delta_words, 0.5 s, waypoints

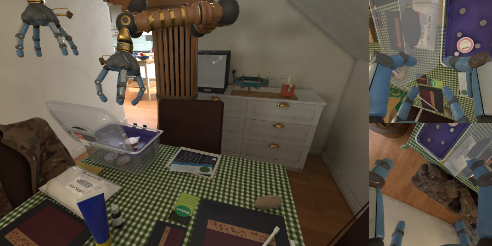R -584 50 851, 3 100 -7, -50 -4 -87, 195, tips 0 -110 179, 109 0 179, 0 109 179, -109 0 179. L -256 216 685, -14 93 -33, -40 25 88, 87, tips 0 53 178, 54 0 179, 0 -54 179, -54 0 178. Camera 572, -1 42 91, 100 1 0

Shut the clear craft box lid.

R left 1 near 1 tipaway 0 L left 29 up 25 near 88 tipnear 1t500500500i500500500m500500500r500500500
